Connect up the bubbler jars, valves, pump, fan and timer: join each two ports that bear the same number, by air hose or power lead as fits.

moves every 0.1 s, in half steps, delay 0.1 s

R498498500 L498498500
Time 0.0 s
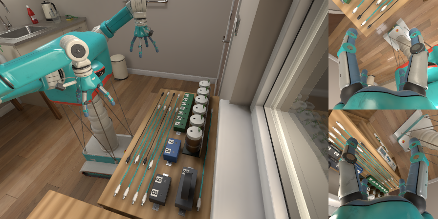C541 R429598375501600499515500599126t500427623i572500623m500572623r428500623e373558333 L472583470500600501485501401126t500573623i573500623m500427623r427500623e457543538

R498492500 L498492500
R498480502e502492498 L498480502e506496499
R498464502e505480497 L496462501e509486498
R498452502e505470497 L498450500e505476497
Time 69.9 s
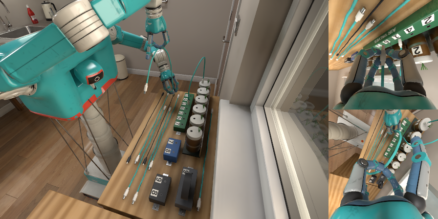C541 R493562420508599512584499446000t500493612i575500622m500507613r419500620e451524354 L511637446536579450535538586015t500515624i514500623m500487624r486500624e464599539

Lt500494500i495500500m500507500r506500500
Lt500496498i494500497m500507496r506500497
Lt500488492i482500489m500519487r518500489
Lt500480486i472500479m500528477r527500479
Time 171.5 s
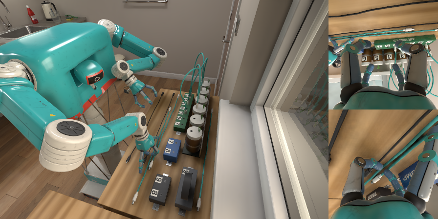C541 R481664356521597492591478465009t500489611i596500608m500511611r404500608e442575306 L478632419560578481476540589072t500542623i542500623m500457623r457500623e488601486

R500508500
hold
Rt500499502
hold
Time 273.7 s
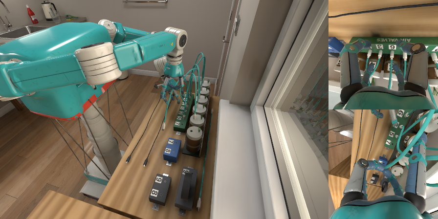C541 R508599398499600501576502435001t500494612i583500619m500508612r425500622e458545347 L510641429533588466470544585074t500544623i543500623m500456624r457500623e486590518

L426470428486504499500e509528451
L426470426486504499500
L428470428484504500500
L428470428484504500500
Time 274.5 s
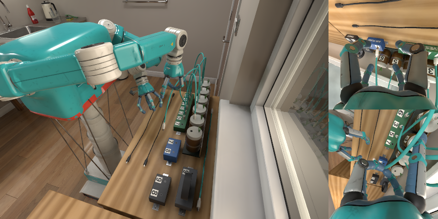C541 R508599398499600501576502435001t500494612i583500619m500508612r425500622e458545347 L479629397531578446475562575073t500543623i543500623m500456624r457500623e488602490

L461482463492502500500
L475488476
L486494489498500500500
hold
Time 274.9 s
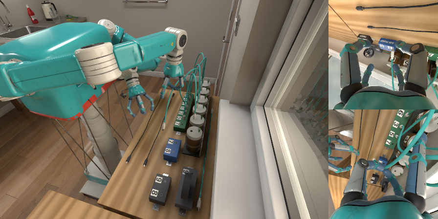C541 R508599398499600501576502435001t500494612i583500619m500508612r425500622e458545347 L472626390530575442476565572073t500543623i543500623m500456624r457500623e487604483

hold
hold
L506502499t500496500i496500500m500504500r504500500
L513508499500500498500t500488500i488500500m500512500r512500500
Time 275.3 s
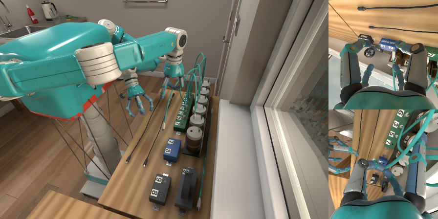C541 R508599398499600501576502435001t500494612i583500619m500508612r425500622e458545347 L472627390530575441476566572071t500542623i542500623m500457624r458500623e486604484

L525516499503500497500t500488500i488500500r512500500
L533524499503500497500t500489500i488500500m500513499r512500500
L537526498503500497500t500494499i492500498m500510498r509500498e503494515
L539528499503498497500t500497500i498500500m500503500r503500500e503494513
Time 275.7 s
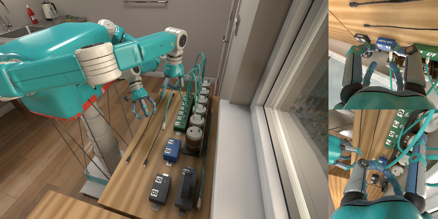C541 R508599398499600501576502435001t500494612i583500619m500508612r425500622e458545347 L479632389532576443478565573043t500528623i529500623m500471623r472500623e487604486

L540526495503500495500t500495498i493500498m500507498r507500498
L539524492t500487495i482500493m500518493r518500493
L538518486500500498500t500498499i497500499m500504499r503500499
L537514480t500505502i505500502m500494502r494500502
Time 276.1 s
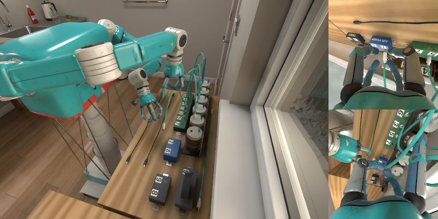C541 R508599398499600501576502435001t500494612i583500619m500508612r425500622e458545347 L488638388534576444479564574023t500519620i517500619m500483619r483500619e487603487

L534508475i509500504m500490504r490500504
L530506474t500504502
L523506481
L515502489
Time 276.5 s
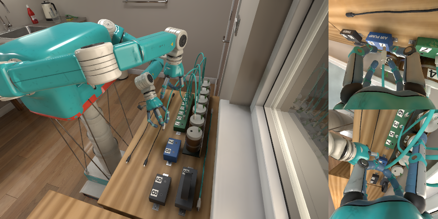C541 R508599398499600501576502435001t500494612i583500619m500508612r425500622e458545347 L495640382534576444479564574040t500527623i526500623m500474623r474500623e487603483

L507498495
L500498498
hold
hold
L500500500t500496500i497500500m500504500r504500500
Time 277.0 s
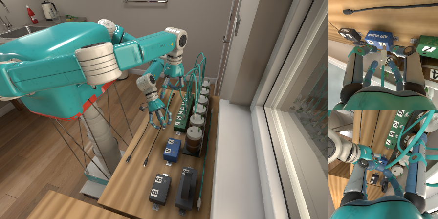C541 R508599398499600501576502435001t500494612i583500619m500508612r425500622e458545347 L496640382534575444479564574040t500527623i526500623m500473623r474500623e487602483

L504500499t500495500i496500500m500505500
L502500498t500495500m500505500r504500500
Lt500495500i496500500m500505500r505500500
Lt500495500i496500500m500505500
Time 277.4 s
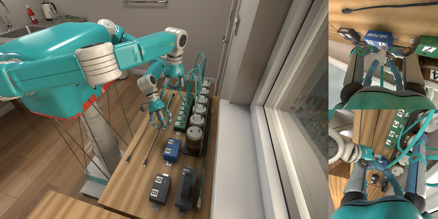C541 R508599398499600501576502435001t500494612i583500619m500508612r425500622e458545347 L497641381534575444479564574031t500522623i523500623m500478623r477500623e487603482

Lt500495500i496500500m500505500r505500500
Lt500495500i496500500m500505500r505500500
Lt500495500i496500500m500505500r505500500
Lt500495500i496500500m500505500r505500500
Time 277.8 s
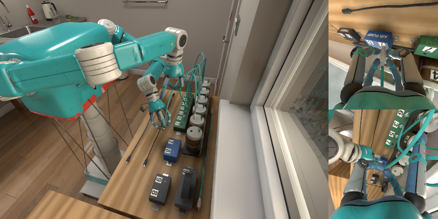C541 R508599398499600501576502435001t500494612i583500619m500508612r425500622e458545347 L497641381534575444479564574019t500516623i518500623m500483623r483500623e487603482

Lt500495500i496500500m500505500r505500500
Lt500495500i496500500m500506500r505500500
Lt500500499i495500500m500501499r505500500
Li497500500r506500500
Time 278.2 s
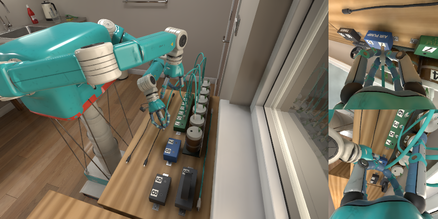C541 R508599398499600501576502435001t500494612i583500619m500508612r425500622e458545347 L497641381534575444479564574011t500511624i515500623m500487625r488500624e487603482

Lt500493497i494500497m500510495r507500496
Lt500484492i482500489m500522488r518500488
Lt500478487i472500480m500531479r527500478
Lt500478485i471500478m500532477r528500477
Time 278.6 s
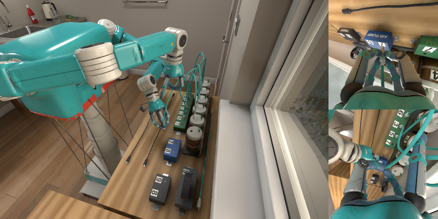C541 R508599398499600501576502435001t500494612i583500619m500508612r425500622e458545347 L497641381534576444479564574008t500510623i513500623m500489623r491500623e487603483

Lr527500478
Lm500531477r527500480
hold
hold
hold
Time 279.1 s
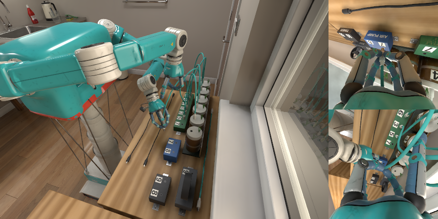C541 R508599398499600501576502435001t500494612i583500619m500508612r425500622e458545347 L497641381534576444479564574006t500509623i512500622m500489623r491500622e487602482

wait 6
Li472500479m500532476r526500480
Rt500507494i503500498m500489492r498500499
Rt500500496i507500495m500497495r491500495
Rt500491498i511500492m500507498r483500490
Rt500487500i509500493m500512500
Rt500489501r489500492
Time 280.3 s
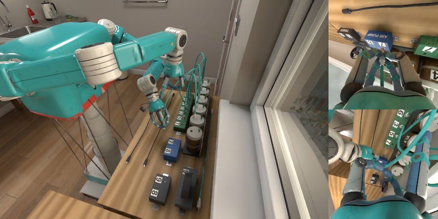C541 R508599398499600501576502435013t500486611i591500613m500513610r411500614e458545347 L497641381534576444479564574006t500509623i512500622m500489623r491500622e487603482

Ri504500496r493500494 Lt500478484r525499481
Ri504500496
Rm500501500
R498496500
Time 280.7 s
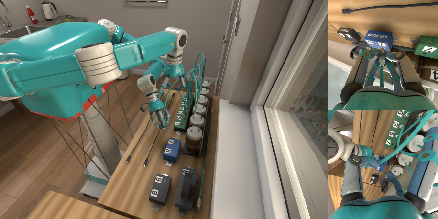C541 R508599398499600501576502435026t500480611i595500609m500519612r404500609e458545347 L497641381534576444479564574006t500509622i512500622m500489623r491500622e487603482

R497494497
R494488488
R491480475e494482474
R489470459500498498500 Li472499480m501532475r525499482
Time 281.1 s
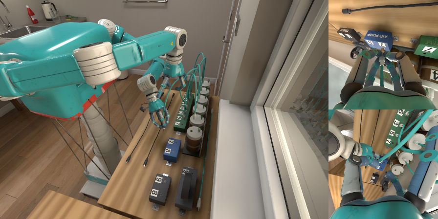C541 R508597396499600501576502435026t500480611i596500608m500519611r404500608e457543344 L497641381534575444479564574006t500509622i512500622m500489623r491500622e487603482

R485462439499496496500 L500496500
R480458424497494493500 L505492497502498498500
R479456411496492491500 L512488494506498499500
R479458403494490488500e458466413 L521480490510498500500
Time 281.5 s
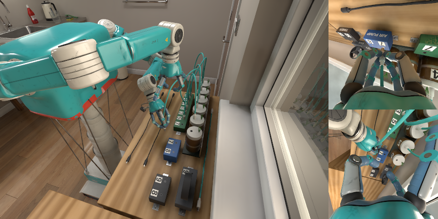C541 R504589380504600500579497438026t500480611i596500608m500519611r404500608e452537328 L498640381535576446479563575006t500509622i512500622m500489623r491500622e488601481

R478460399493488486500 L534472485516496502500
R478460399493488486500 L546462480522494503500i472499479m501532474r524499482
R478462399495488487500 L555456473526492504500
R478462399495488487500 L562452471528492504500i472499480m501532474r524499483e511430425
